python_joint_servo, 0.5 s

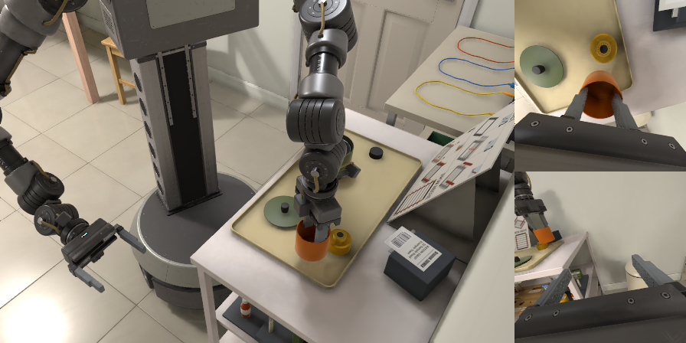R joints -12 48 -38 92 25 22 -139, 449 -350 724, 90 43 -8, 43 -90 0, 110. L joints 84 -11 -114 37 -71 14 43, 621 27 797, 0 1 -100, 99 -16 0, 45. Torso joints 709. Base. Camera 1094 -374 1545, -63 36 -69, 49 87 0
right.servo_j([-0.217, 0.842, -0.657, 1.601, 0.430, 0.379, -2.426])
right.gripper.move(0.110)
left.servo_j([1.472, -0.196, -1.988, 0.653, -1.246, 0.246, 0.747])
left.gripper.move(0.045)
torso.move(0.709)
base.move(0.000, 0.000, 0.000)

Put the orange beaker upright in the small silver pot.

right.servo_j([-0.218, 0.845, -0.656, 1.606, 0.430, 0.376, -2.424])
left.servo_j([1.610, 0.168, -1.934, 1.458, -1.224, 0.075, 1.370])
left.gripper.move(0.046)
torso.move(0.707)
